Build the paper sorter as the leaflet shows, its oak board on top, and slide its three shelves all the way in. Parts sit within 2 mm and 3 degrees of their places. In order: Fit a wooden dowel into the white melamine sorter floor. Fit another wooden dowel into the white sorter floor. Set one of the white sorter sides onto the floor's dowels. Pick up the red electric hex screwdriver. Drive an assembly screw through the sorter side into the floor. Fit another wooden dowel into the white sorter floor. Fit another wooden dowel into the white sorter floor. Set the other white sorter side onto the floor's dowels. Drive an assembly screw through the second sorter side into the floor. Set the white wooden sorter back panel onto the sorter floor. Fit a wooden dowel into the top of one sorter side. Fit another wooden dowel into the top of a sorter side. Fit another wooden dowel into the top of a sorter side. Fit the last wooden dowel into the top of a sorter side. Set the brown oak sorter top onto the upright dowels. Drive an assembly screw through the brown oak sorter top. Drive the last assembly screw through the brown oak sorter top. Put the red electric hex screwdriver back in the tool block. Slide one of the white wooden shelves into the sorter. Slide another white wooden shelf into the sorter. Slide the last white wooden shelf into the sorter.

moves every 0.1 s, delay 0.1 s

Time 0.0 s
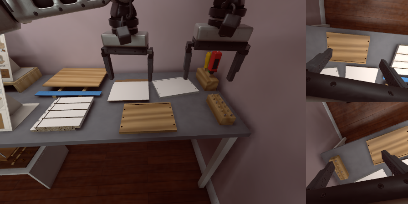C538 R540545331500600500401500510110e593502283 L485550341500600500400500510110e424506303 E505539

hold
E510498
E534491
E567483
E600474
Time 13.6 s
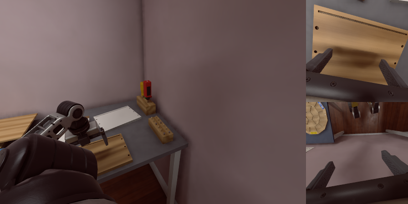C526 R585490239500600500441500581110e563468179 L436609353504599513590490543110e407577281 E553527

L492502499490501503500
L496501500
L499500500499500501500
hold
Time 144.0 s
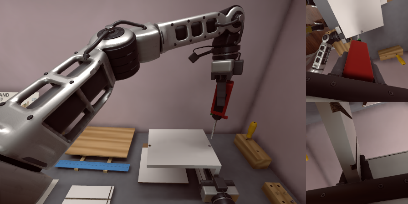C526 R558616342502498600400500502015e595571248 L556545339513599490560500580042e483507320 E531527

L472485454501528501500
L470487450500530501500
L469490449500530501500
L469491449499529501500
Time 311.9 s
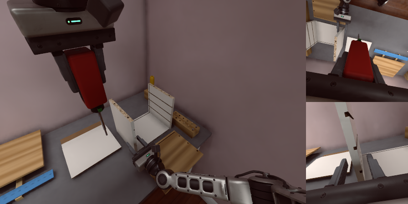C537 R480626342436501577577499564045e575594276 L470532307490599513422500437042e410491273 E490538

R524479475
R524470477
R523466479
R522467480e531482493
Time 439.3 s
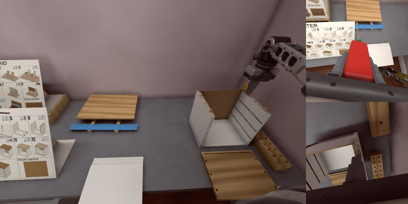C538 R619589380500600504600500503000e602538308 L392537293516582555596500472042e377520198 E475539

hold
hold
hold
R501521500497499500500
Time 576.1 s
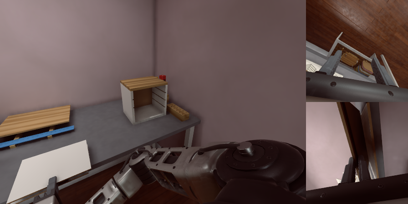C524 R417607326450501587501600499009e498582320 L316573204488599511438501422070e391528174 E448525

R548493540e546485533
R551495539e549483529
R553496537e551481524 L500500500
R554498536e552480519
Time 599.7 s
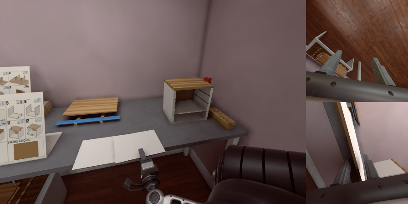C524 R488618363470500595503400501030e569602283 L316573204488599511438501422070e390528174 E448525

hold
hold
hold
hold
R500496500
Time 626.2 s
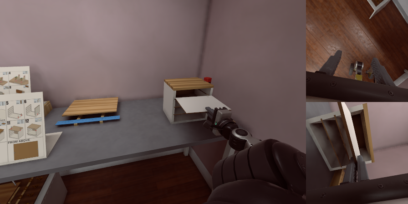C524 R569576391486499599500400499004e599573268 L399539232477596518563500578070e398516157 E448525

R498501500e499502499
R500498500e501498500
R499497500500499499500e502497501
R499498501500498499500e500499501
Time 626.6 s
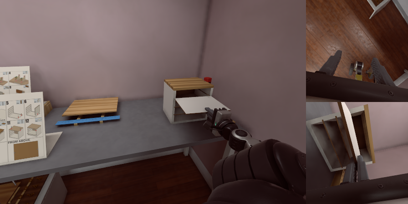C524 R568577391485499599500400499004e598574268 L399539232477596519563500578070e398516157 E448525

Re499502501
R500499502500498500500
hold
R499498501501499499500
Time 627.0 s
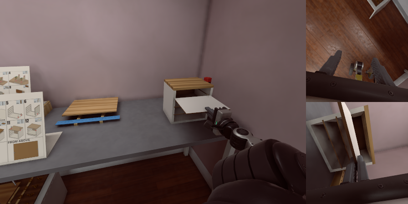C524 R569577392483500599499400500004e599573269 L399539232477596518563500578070e398516157 E448525

R499499501501499500500
R499500501500499501500
R500501501500499502500
R500502501500498502500
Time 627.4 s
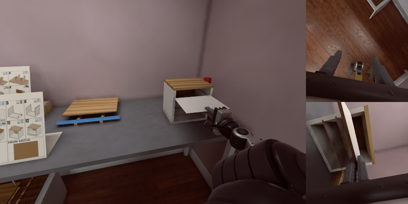C524 R569577392483500599500400499004e599573269 L399539232477596519563500578070e398516157 E448525

R500500501
R499498500500499499500
R499497500500500498500
R499497501501499498500
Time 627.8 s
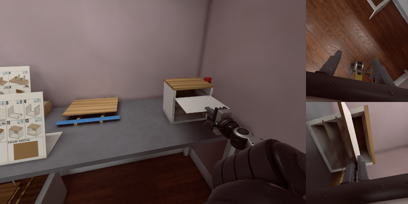C524 R569577392482500598500400500004e599573269 L399539232477596519563500578070e398516157 E448525

R500499502
R500500502501498501500
R501500503
R501499504501499500500
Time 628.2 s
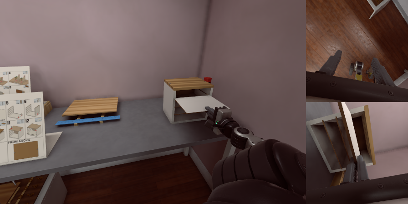C524 R569577393481500598500400500004e599573269 L399539232477596519563500578070e398516157 E448525

R501499505
R500499507
R500499508
R499499507
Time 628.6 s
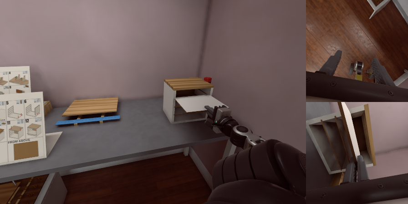C524 R569576396480500598500400500004e599573271 L399539232477596519563500578070e398516157 E448525

R500499504
R500499502
hold
hold
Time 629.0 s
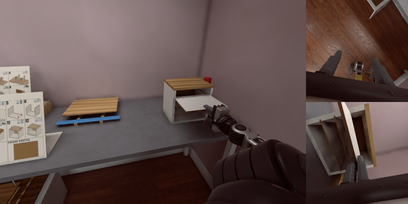C524 R569576397480500598500400500004e599573274 L399539232477596519563500578070e398516157 E448525

R500499503
R499499507
R497499514
R496499520
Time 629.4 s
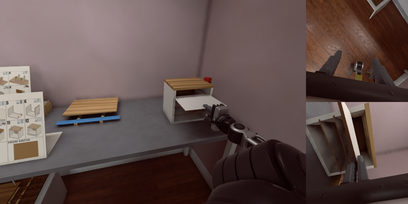C524 R568576399480500598500400500004e599573275 L399539232477596519563500578070e398516157 E448525

R495499526
R494499530
R494499531
R494499531
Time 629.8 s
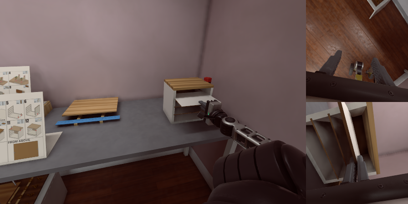C524 R566576411480500598500400500004e597573286 L399539232477596519563500578070e398516157 E448525

R493499531
R493499531
R494499527
R496499523
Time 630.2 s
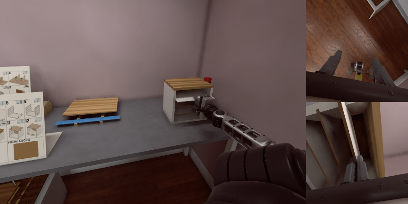C524 R563576425480500598500400500004e593573299 L399539232477596519563500578070e398516157 E448525

R497499517
R497499513
R498499510
R498499509
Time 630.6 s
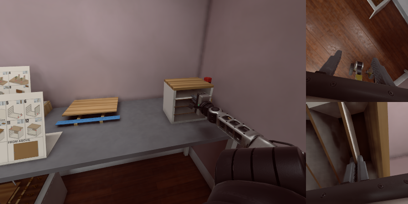C524 R562576432480500598500400500004e588573307 L399539232477596519563500578070e398516157 E448525

R499499506
R499499504
hold
hold
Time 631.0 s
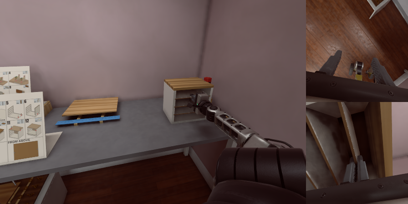C524 R561576434480500598500400500004e586574309 L399539232477596519563500578070e398516157 E448525

R500499500
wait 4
R500498499
hold
hold
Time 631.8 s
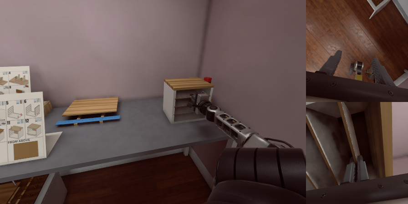C524 R561576434480500598500400500004e586573310 L399539232477596518563500578070e398516157 E448525

R500499500500500500538
hold
hold
hold
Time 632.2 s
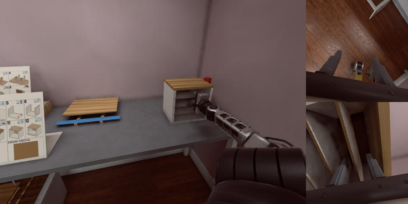C524 R561576434480500598500400500042e587573310 L399539232477596519563500578070e398516157 E448525

R500500499
R501500495
R503500489
R505500479
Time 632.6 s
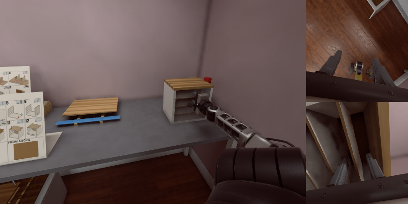C524 R562576433480500598500400500042e587573309 L399539232477596519563500578070e398516157 E448525

R506500470
R508501462
R509500457
R510500455501500500500
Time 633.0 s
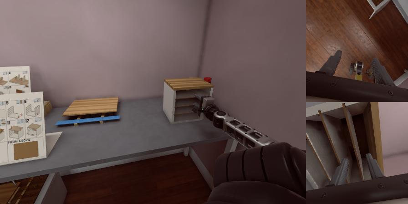C524 R565576419480500598500400500042e594572298 L399539232477596518563500578070e398516157 E448525

R510500456
R509500460
R507500466
R505500476
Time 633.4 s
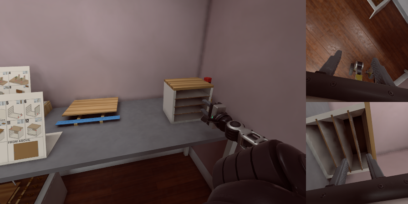C524 R568576401481499598500400499042e599572279 L399539232477596518563500578070e398516157 E448525

R503500485
R501500493
hold
hold
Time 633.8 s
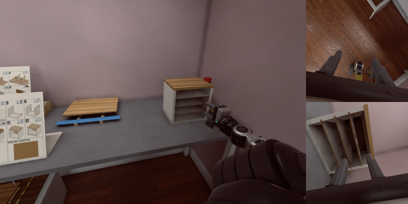C524 R569576395480499598500400499042e599573271 L399539232477596519563500578070e398516157 E448525

hold
hold
R500501501
hold
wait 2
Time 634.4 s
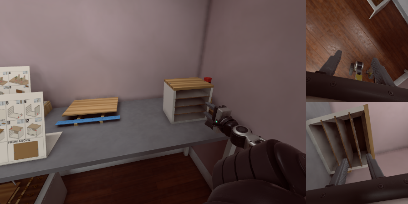C524 R569576395480499598500400499042e599573272 L399539232477596519563500578070e398516157 E448525

hold
hold
hold
hold
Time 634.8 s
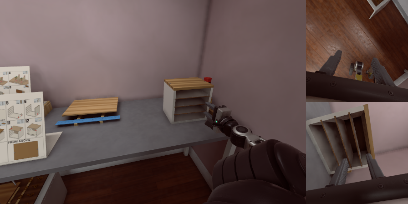C524 R569576395480499598500400499042e599573272 L399539232477596519563500578070e398516157 E448525

hold
hold
hold
hold
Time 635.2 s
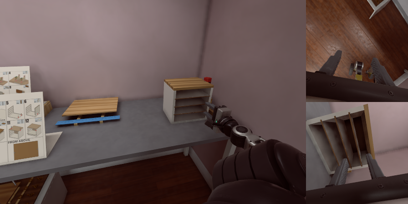C524 R569576395480499598500400499042e599573272 L399539232477596519563500578070e398516157 E448525

done
